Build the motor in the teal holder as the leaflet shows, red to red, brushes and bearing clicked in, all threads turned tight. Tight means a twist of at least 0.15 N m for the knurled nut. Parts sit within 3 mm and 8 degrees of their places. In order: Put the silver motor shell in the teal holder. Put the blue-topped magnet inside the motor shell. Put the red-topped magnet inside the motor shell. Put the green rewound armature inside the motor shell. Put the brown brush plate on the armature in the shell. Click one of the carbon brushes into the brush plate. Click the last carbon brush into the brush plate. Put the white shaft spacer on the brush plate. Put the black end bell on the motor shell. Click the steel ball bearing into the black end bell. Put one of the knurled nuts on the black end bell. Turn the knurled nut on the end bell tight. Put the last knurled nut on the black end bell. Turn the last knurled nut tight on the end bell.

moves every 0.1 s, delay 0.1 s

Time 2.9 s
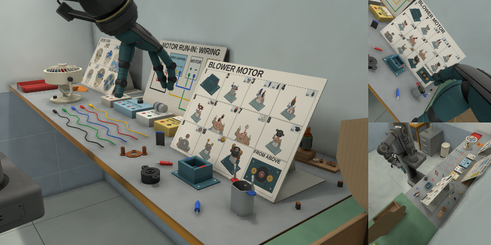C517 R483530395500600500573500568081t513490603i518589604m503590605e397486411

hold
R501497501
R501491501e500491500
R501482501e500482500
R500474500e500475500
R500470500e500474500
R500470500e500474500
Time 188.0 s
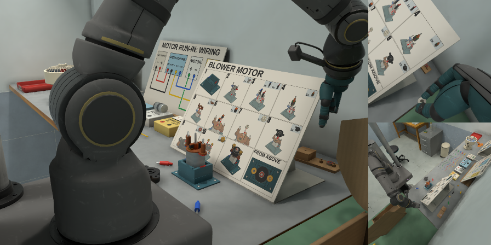C517 R568553418484599494553514584004t513525604i514546605m505537556e502471370

B471504500
B487501500
hold
hold
hold
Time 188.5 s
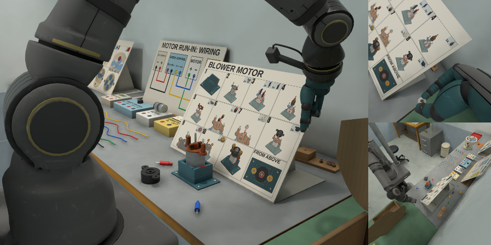C517 R560553413484599494553514584004t513525604i514546605m505537556e490472364

hold
hold
hold
R491501504502501502500
R480503509505501505500
R466506516509502508500
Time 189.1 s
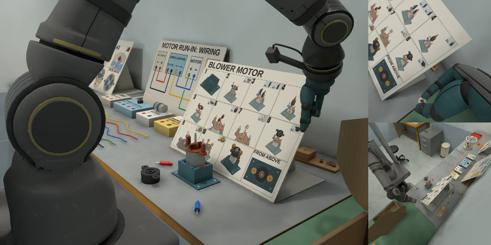C517 R559553413484599494553513584004t513525604i514546605m505537556e490471364

R457508520511502510500t500506499i501496499
R451509524513502512500
R449509527513502513500
R449509530513502513500i500494498
R451509532512502512500t501506498i501492497
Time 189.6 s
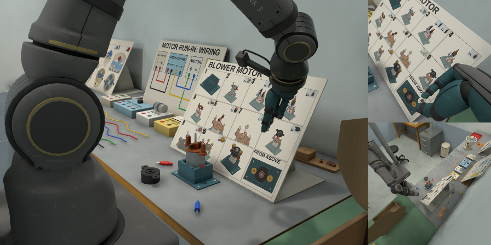C517 R540556423470595511554508584003t512526604i514547606m505537556e485469362

R453509535512502511500t501507498i501491497m500501499
R456509538511502510500t501506498i501493498
R459510539511502510500i501495498
R463510538511502510500i501493498
R468510535508501507500t501508498
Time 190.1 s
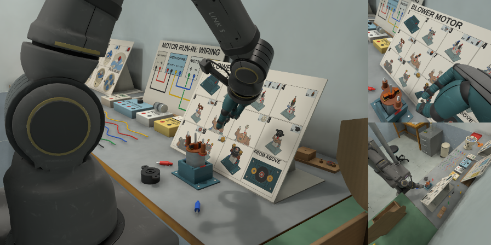C517 R520560439456585527555502583003t512526604i514546606m505538555e485469363

R474509530i502491497m500500499
R480508524t501507498i502492497m500500498
R485507518t501504499i501495498m500500499
R492504511m500500501
hold
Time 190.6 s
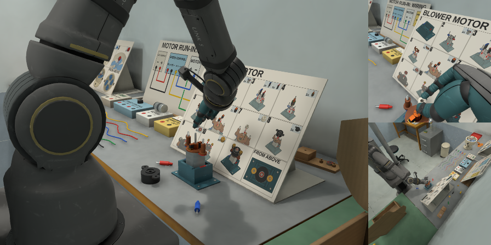C517 R508564452451581533556500583004t512525604i515546606m505538554e488472368

Rm500499502
hold
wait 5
R501500500
R502502500
R502504500
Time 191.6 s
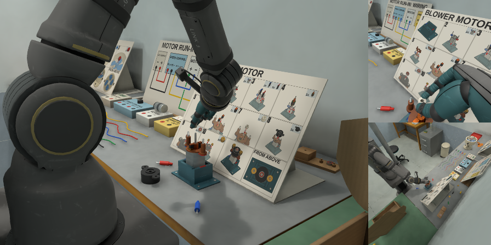C517 R507565453451580534556500583003t513525604i514546606m505537556e488472369

R502505501
R502505501500501499500
R502505501
R501504500
R501503500
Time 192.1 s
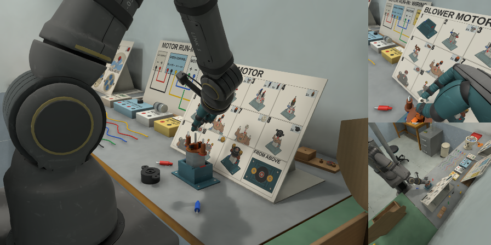C517 R508567454452581534557499582003t513525604i514546606m505537556e490473370

R501502500
R501504500
R501505500
R501506500
R501507499
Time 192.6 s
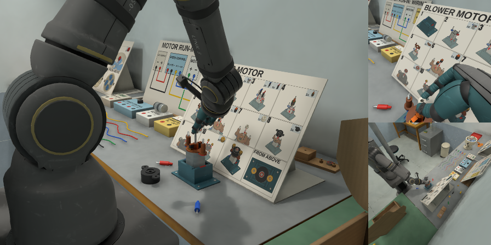C517 R508569454452581534557499582003t513525604i514546606m505537556e491474370

R500507499
R500507499
R500507500
R501507500
R501506500
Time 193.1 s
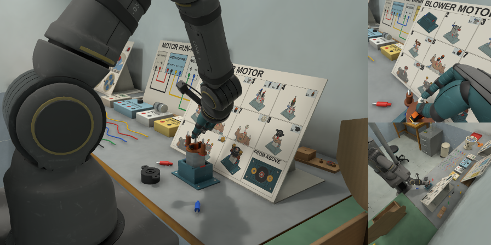C517 R508572454452581534557499582003t513525604i514546606m505537556e493475372

R501506500
R501506500
R501507500
R501507500
R500505499
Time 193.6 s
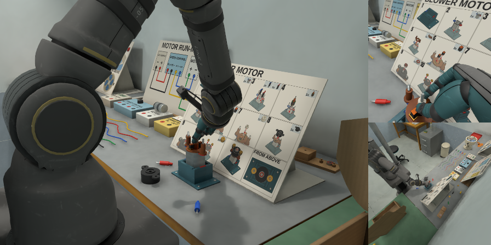C517 R508575454452581534557499582003t513525604i514546606m505537556e494477373

R500503499
R500499500t501507499i501493498
Rm500501499
hold
hold
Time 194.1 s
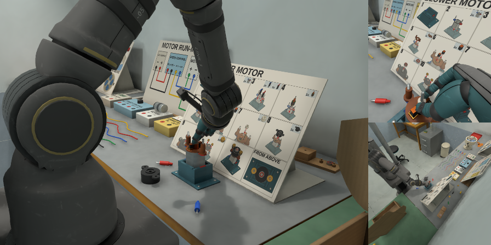C517 R508575454452581534557499582003t513526604i514546606m505537555e495477373

hold
hold
R500500499t500504499i500496499
Rt500501500i500499500
Rt500499500i500501500
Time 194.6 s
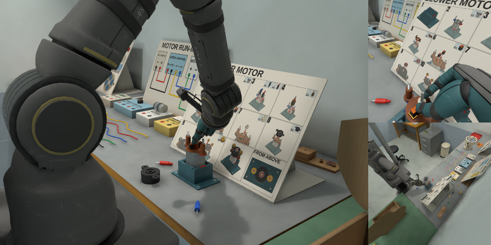C517 R508575454452581534557499582004t513526605i514547606m505538555e495477373

Rt500498500i500501500
Rt500498500i500502500
Rt500497500i500503500
Rt500495500i499508499m500499503
Rt500497500m500499504
